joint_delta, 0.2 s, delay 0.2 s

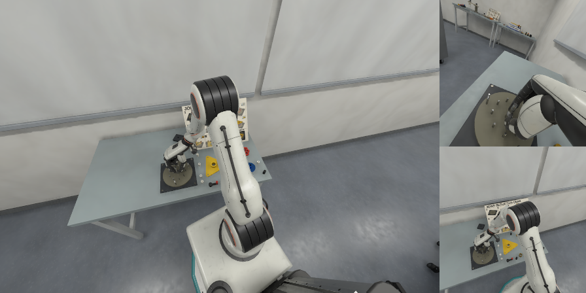R joints 3 34 113 -105 -60 82, 523 136 42, -20 12 -97, 34 94 5, 3, tips 21 48 176, 23 83 178, 9 62 98, -14 57 87, -30 57 78. Torso joints 542. Camera 10 121 804, 56 -30 -77, -47 -88 0

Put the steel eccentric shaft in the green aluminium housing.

R505451588600610466497t501511497i502490497m500500494r500501494l500502495
